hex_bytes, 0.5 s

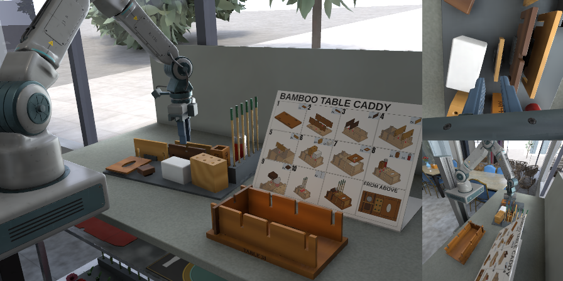R -111 422 1295, 1 100 -1, 35 1 94, 22. Base. Camera 1345, -2 32 95, 100 7 0

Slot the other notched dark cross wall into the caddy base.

9ECA448C28027F8A69CDD800800800
